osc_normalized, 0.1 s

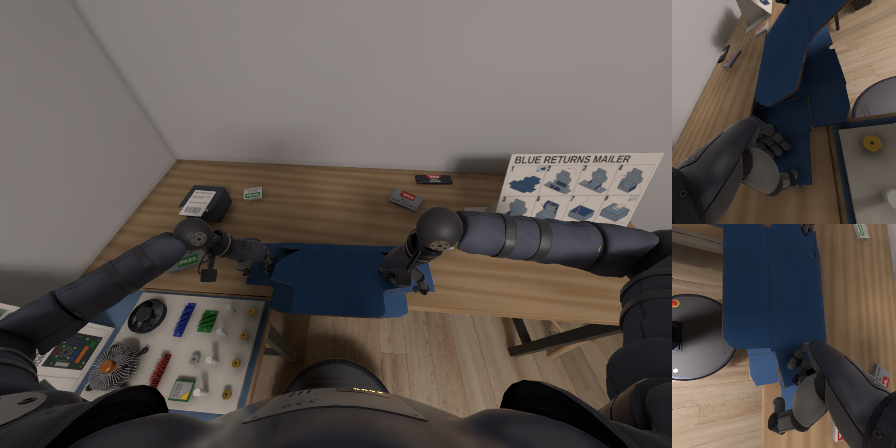R 335 -174 102, -32 -38 -87, 57 66 -49, 29, tips 16 16 107, 16 77 108, 6 43 74, -10 40 66, -22 39 60. L 422 227 20, -8 9 -99, -38 92 11, 31, tips 15 -25 124, 21 -70 125, 4 -70 125, -12 -70 122, -28 -72 109. Base. Head -1 52. Camera 122 -2 629, 61 -1 -79, -1 -100 0

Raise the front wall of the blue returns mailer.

[0.022, 0.005, 0.039, 0.001, -0.003, -0.027, 0.40, 0.000, 0.000, 0.000, 0.000, 0.000, 0.000, 0.000, 0.000, 0.000, 0.000, 0.000, 0.000, 0.000, 0.000, 0.000, 0.000, 0.000, 0.000, 0.000, 0.000, 0.000, 0.21, 0.000, 0.000, 0.000, -0.005, 0.010, -0.002, 0.000, 0.000, 0.000, 0.000, 0.000, 0.000, 0.000, 0.000, 0.000, 0.000, 0.000, 0.000, 0.000, 0.000]
